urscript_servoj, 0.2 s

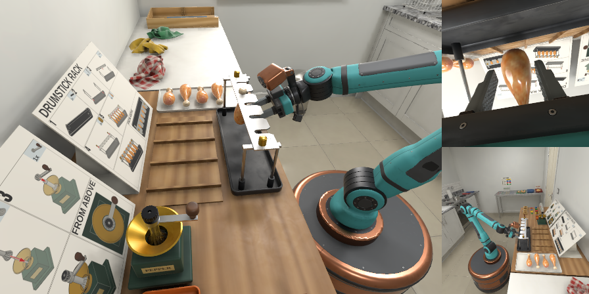R joints 39 -30 140 73 26 -84, 471 -212 944, 89 -19 -42, 20 98 -1, 54. Camera 798 410 1394, -25 -71 -65, -95 33 1
servoj([0.6782, -0.5309, 2.4383, 1.2780, 0.4456, -1.4656])
rq_move(131)

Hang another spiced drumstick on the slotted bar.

servoj([0.7204, -0.5793, 2.4581, 1.2307, 0.4919, -1.4290])
